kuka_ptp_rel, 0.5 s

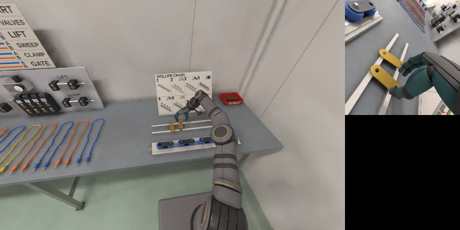R joints 29 76 60 39 -21 77 -84, 616 2 53, 0 0 -100, 16 99 0, 37, tips 12 15 104, 18 64 105, 4 64 105. Torso joints 552. Base. Head -8 43. Camera 22 147 670, 72 -10 -68, -14 -99 0

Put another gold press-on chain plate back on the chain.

PTP_REL {A1 2.96, A2 -0.77, A3 -0.19, A4 7.19, A5 0.03, A6 -4.44, A7 0.49}
